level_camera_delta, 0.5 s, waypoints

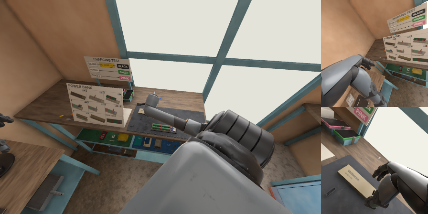R -64 651 550, -2 100 -2, 2 2 100, 62, tips 17 7 124, 27 86 125, 6 86 124, -13 40 67. L -466 292 148, 0 100 0, 70 0 -72, 96, tips 17 13 122, 29 -106 123, 6 -107 125, -18 -107 121. Base. Head -44 49. Camera 1580, 0 75 66, 100 0 0

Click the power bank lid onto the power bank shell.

R472542514500515497499t500500500i500500500m500500500r500500499 L501500500 B500500500
